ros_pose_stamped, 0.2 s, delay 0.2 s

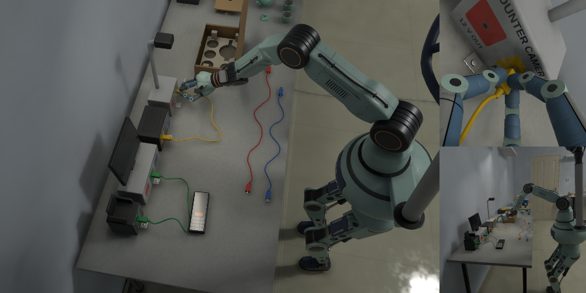R 680 -302 64, 86 -4 -50, 21 -88 43, 6, tips 0 -15 145, 1 1 144, -14 7 145. Base. Camera 446 743 1338, 4 -53 -85, -100 -9 1
pose: {position: {x: 0.6799, y: -0.3017, z: 0.0641}, orientation: {x: 0.842, y: 0.204, z: 0.480, w: 0.139}}
gripper: {position: 0.0059}
thumb: {thumb_x: 0.0000, thumb_y: -0.0155, thumb_z: 0.1454}
index: {index_x: 0.0013, index_y: 0.0006, index_z: 0.1437}
middle: {middle_x: -0.0142, middle_y: 0.0074, middle_z: 0.1451}
base: {forward: 0.0000, left: 0.0000, turn_left: 0.000}

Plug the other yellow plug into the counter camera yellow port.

pose: {position: {x: 0.6802, y: -0.3013, z: 0.0627}, orientation: {x: 0.841, y: 0.204, z: 0.481, w: 0.140}}
gripper: {position: 0.0127}
thumb: {thumb_x: 0.0000, thumb_y: -0.0196, thumb_z: 0.1456}
index: {index_x: 0.0054, index_y: 0.0026, index_z: 0.1440}
middle: {middle_x: -0.0176, middle_y: 0.0098, middle_z: 0.1454}
